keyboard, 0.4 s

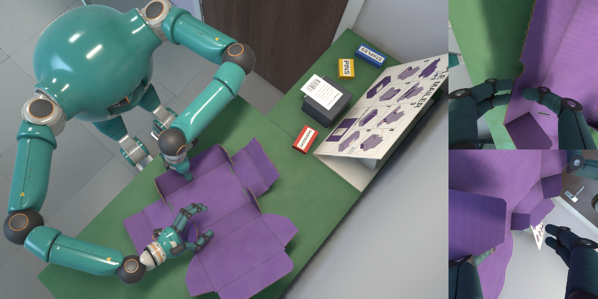R -99 1063 148, 76 32 56, -22 -69 69, 73, tips 0 -46 145, 12 44 147, -12 44 146. L -184 1124 315, -6 100 -5, 68 1 -73, 13, tips 0 7 128, 12 -21 132, -12 -26 128. Base. Camera 1159, -4 95 32, 100 4 0

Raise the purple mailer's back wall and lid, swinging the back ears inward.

R> a35 r5 w28 k6 q7 l11 x4 thumb 0 1 0 L> x6
